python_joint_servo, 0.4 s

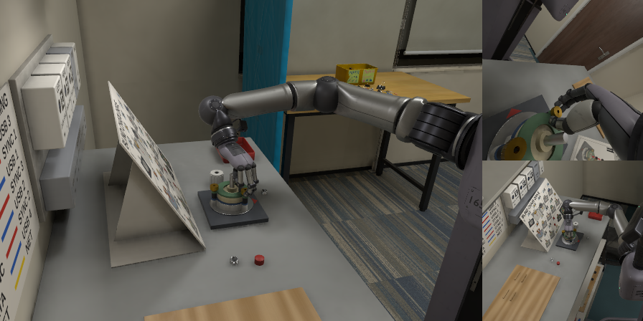R joints 115 82 58 71 -42 -96 -104, 393 -408 73, -1 13 -99, -4 99 13, 16, tips 13 24 104, 20 53 105, 5 53 106, -9 33 55. Torso joints 657. Base. Camera 872 263 546, -51 -74 -43, -83 56 4
arm.servo_j([2.014, 1.437, 1.010, 1.240, -0.730, -1.680, -1.819])
arm.gripper.move(0.016)
arm.move_thumb(0.013, 0.024, 0.104)
arm.move_index(0.020, 0.053, 0.105)
arm.move_middle(0.005, 0.053, 0.106)
arm.move_ring(-0.009, 0.033, 0.055)
torso.move(0.657)
base.move(0.000, 0.000, 0.000)

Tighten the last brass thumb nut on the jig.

arm.servo_j([2.031, 1.478, 1.015, 1.280, -0.744, -1.631, -1.751])
arm.gripper.move(0.000)
arm.move_thumb(0.013, 0.033, 0.102)
arm.move_index(0.019, 0.048, 0.104)
arm.move_middle(0.005, 0.047, 0.103)
arm.move_ring(-0.009, 0.034, 0.054)
